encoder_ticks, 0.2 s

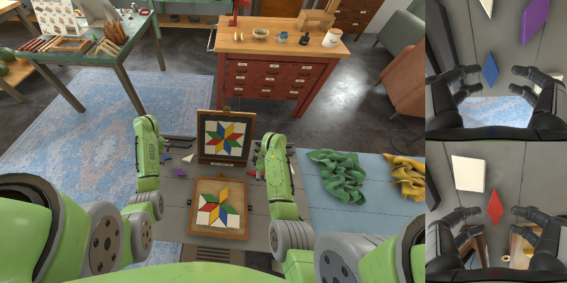R joints -1 -30 72 53 140 117 -38, 448 -191 50, 0 0 -100, -100 1 0, 46, tips 19 -31 131, 18 31 131, -18 31 131, -18 -30 131. L joints 15 8 14 85 129 138 110, 489 305 49, -1 -2 -100, -100 5 0, 47, tips 18 31 131, 18 -31 130, -18 -31 130, -18 31 130. Torso joints 788. Base. Camera 104 7 802, 55 5 -83, 9 -100 0
2037,1712,2873,2646,3646,3383,1617,46,19,-31,131,18,31,131,-18,31,131,-18,-30,131,2222,2142,2209,3014,3513,3614,3297,47,18,31,131,18,-31,130,-18,-31,130,-18,31,130,788,0,0,2048

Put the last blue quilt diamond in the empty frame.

2029,1714,2870,2648,3648,3383,1625,46,19,-30,131,18,31,130,-18,30,131,-18,-30,130,2230,2164,2196,2998,3520,3590,3333,46,18,31,131,18,-31,130,-18,-30,131,-18,30,131,788,0,0,2048
